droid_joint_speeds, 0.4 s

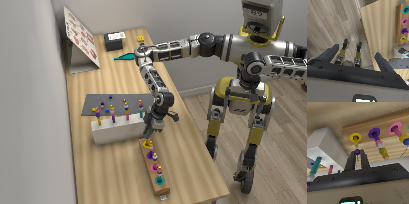R joints 73 70 -80 108 59 -90 98, 447 -403 126, 20 -35 -91, 86 52 -1, 16. L joints 116 7 -89 82 -65 98 -103, 402 -33 340, 0 0 -100, 0 -100 0, 110. Torso joints 469. Base. Camera 1224 -125 1113, -69 -21 -69, -28 96 -2

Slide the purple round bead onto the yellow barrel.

[-0.06, -0.01, -0.02, -0.02, -0.04, 0.06, 0.02, 0.89, 0.00, 0.00, 0.00, 0.00, 0.00, 0.00, 0.00, 0.00, 0.000, 0.000, 0.000, 0.000]
